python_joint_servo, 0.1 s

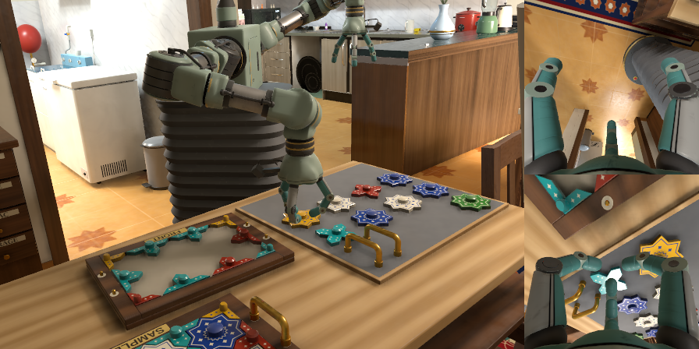R joints 58 97 -74 104 -116 88 87, 300 -581 64, -1 0 -100, 27 96 0, 32, tips 0 -24 132, 21 12 132, -21 12 132. L joints 118 50 -95 112 -109 122 -69, 421 242 299, 0 0 -100, 0 -100 0, 142, tips 0 82 147, 71 -41 147, -71 -41 147. Torso joints 340. Base. Camera 395 -1505 507, -18 92 -34, 98 17 -6
right.servo_j([1.011, 1.697, -1.292, 1.809, -2.019, 1.533, 1.514])
right.gripper.move(0.032)
right.move_thumb(0.000, -0.024, 0.132)
right.move_index(0.021, 0.012, 0.132)
right.move_middle(-0.021, 0.012, 0.132)
left.servo_j([2.060, 0.865, -1.655, 1.954, -1.902, 2.130, -1.197])
left.gripper.move(0.142)
left.move_thumb(0.000, 0.082, 0.147)
left.move_index(0.071, -0.041, 0.147)
left.move_middle(-0.071, -0.041, 0.147)
torso.move(0.340)
base.move(0.000, 0.000, 0.000)

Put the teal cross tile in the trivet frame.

right.servo_j([1.025, 1.506, -1.204, 1.659, -2.127, 1.669, 1.467])
left.servo_j([2.061, 0.869, -1.653, 1.959, -1.901, 2.131, -1.195])
